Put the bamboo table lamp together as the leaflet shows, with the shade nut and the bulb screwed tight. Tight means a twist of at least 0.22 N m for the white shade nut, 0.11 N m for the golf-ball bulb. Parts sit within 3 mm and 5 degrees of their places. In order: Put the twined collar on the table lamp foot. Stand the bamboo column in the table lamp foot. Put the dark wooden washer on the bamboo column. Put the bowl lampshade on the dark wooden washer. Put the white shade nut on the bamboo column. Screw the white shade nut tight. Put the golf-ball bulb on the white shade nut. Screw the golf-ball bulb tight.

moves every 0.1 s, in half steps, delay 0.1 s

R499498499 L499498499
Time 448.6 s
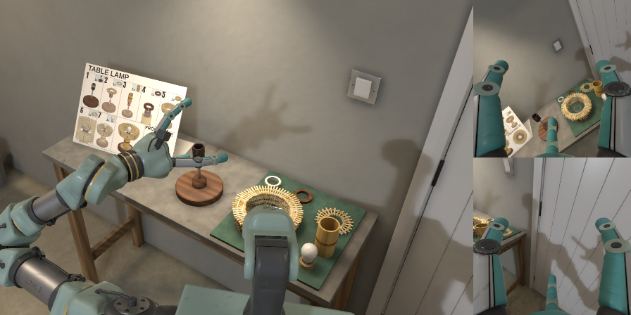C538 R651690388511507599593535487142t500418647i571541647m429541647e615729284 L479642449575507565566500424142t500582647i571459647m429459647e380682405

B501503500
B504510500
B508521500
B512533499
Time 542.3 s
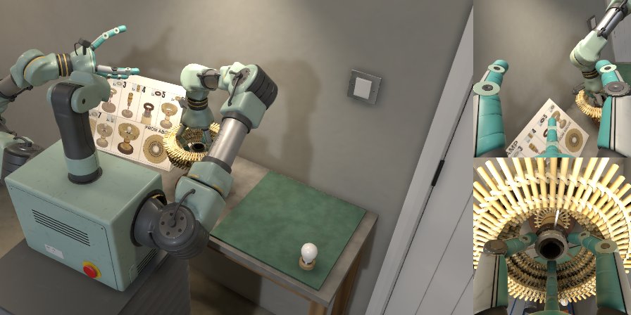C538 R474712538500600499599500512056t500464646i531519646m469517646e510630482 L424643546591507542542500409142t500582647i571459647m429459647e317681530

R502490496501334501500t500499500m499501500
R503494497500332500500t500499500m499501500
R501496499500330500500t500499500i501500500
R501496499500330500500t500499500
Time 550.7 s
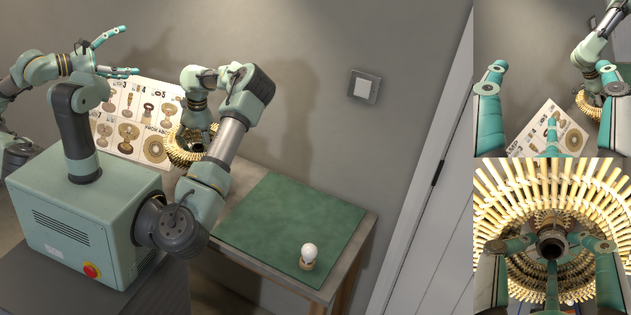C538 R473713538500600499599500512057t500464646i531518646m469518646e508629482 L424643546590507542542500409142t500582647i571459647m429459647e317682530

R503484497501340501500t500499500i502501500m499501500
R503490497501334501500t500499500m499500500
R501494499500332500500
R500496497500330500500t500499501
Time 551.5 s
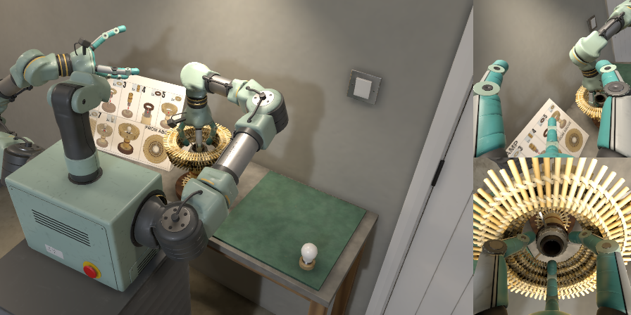C538 R473711538500600500477500597061t500461647i533519646m467519646e519646485 L424643545591507542542500409142t500582647i571459647m429459647e317682530

R500498497500330500500
R500498497500330500500e502578517
R501498499500330500500
R501498499500332500500
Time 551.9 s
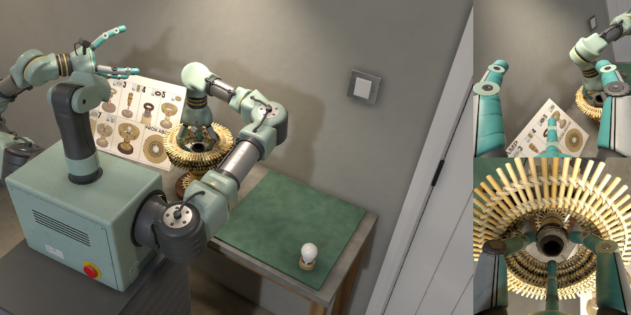C538 R473711538500600500416501554061t500461647i534520647m467519646e521656486 L424643545591507542542500409142t500582647i571459647m429459647e317681530

R503498497500332500500
R500498497500332500500
R500498497500330500500e485570514
R500498497499332501500
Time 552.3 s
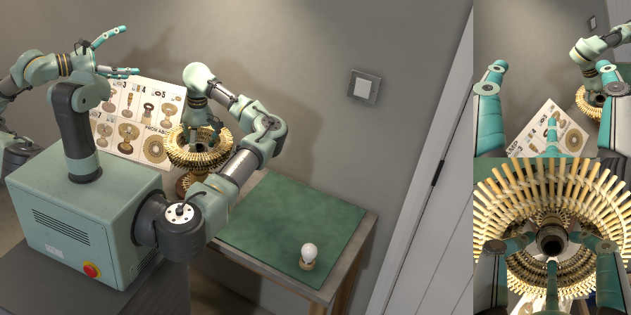C538 R474711538500600500408500461061t500461647i533520647m467519646e521666488 L424643545591507542542500409142t500582647i571459647m429459647e317681530

R500498497499334501500
R503498497500338500500e485544508
R500498497501338501500e491524505
R500498497501338501500e494512503 Le501504501
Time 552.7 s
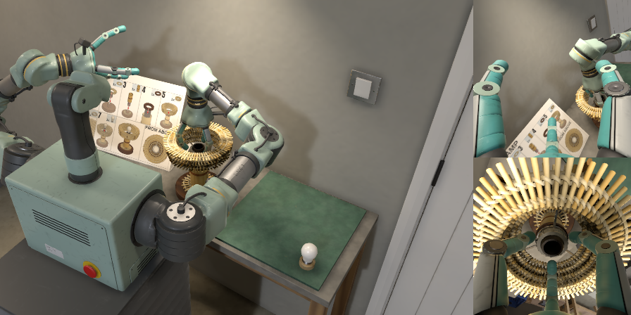C538 R474711538500600499469499405061t500461647i533520647m467519646e518675490 L424643546590507542542500409142t500582647i571459647m429459647e317681530

R500498497501338501500e494508503
R500496497500338500500e496502501 Le500502500
R502498496500338500500e499500501
R502500496500338500500e497506503 Le506506503
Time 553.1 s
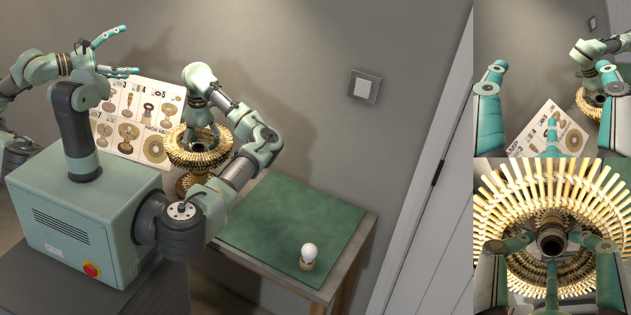C538 R473711538500600500550500413061t500461647i533520647m467519646e518676490 L424642545591507542542500409142t500582647i571459647m429459647e317681530

R502500496500338500500
R501500499501336501500
R500506497501334501500
R500506497500358500500
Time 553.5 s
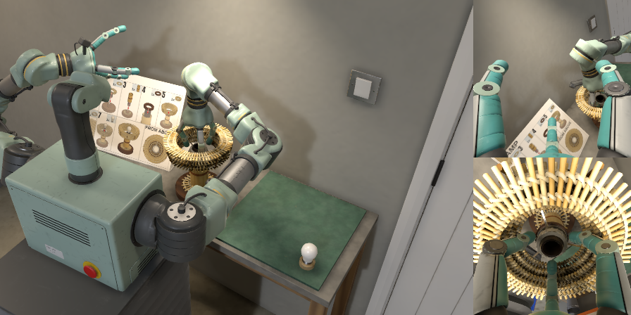C538 R473711538500600500598500479061t500461647i533520647m467519646e518678490 L424643546591507542542500409142t500582647i571459647m429459647e317682530

R500504497500404500500
R500500497
hold
hold
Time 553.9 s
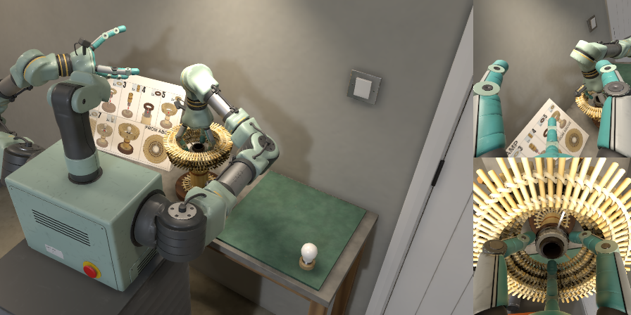C538 R473712538500600500596500528061t500461647i533520647m467519646e516683491 L424643545591507542542500409142t500582647i571459647m429459647e317682530

hold
hold
R502502496t500506500i495497500m504498501
R502506496
Rt500506499i495497499m504498500
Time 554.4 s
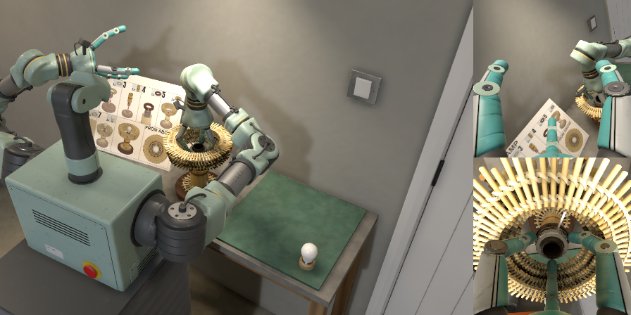C538 R473712538500600500595500531056t500465647i531519647m468518647e516683491 L424643545591507542542500409142t500582647i571459647m429459647e317682530

R502502496500508500500t500502500i495497500m505497500
R502500496500548500500t500505498i494496498m506496498e509482498
R502500496500594500500t500515495i482489493m518490493
R502502496500634500500t500524491i471484486m527484486
